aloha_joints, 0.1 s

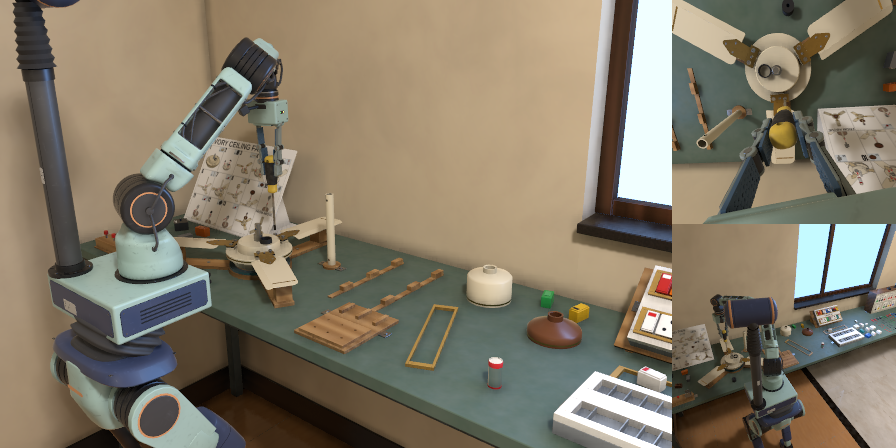R joints 21 43 68 81 -40 84 -145, 532 173 269, -1 -2 -100, -20 98 -2, 31. Torso joints 321. Base. Camera -651 -1167 689, 69 65 -31, 67 -74 -3
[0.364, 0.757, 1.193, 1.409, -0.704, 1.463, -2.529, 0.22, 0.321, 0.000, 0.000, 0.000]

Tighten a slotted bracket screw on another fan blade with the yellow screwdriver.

[0.371, 0.775, 1.206, 1.425, -0.728, 1.453, -2.626, 0.16, 0.321, 0.000, 0.000, 0.000]
